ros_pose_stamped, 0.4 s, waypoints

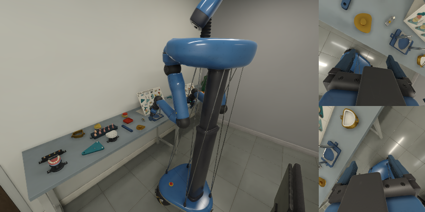R 342 -224 1015, 42 -1 -91, -44 -88 -19, 94. L 342 221 1015, 43 1 -91, 54 -81 24, 94. Base. Camera -617 754 1622, 77 -49 -41, -53 -85 1
right_pose: {position: {x: 0.3422, y: -0.2238, z: 1.0151}, orientation: {x: -0.946, y: 0.242, z: -0.211, w: 0.049}}
right_gripper: {position: 0.0940}
left_pose: {position: {x: 0.3423, y: 0.2212, z: 1.0155}, orientation: {x: 0.928, y: 0.303, z: 0.209, w: 0.062}}
left_gripper: {position: 0.0940}
base: {forward: 0.0000, left: 0.0000, turn_left: 0.000}

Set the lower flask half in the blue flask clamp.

right_pose: {position: {x: 0.3425, y: -0.2216, z: 1.0153}, orientation: {x: -0.946, y: 0.242, z: -0.210, w: 0.046}}
left_pose: {position: {x: 0.3425, y: 0.2230, z: 1.0154}, orientation: {x: 0.928, y: 0.303, z: 0.209, w: 0.062}}
base: {forward: 0.0633, left: -0.0459, turn_left: 0.185}
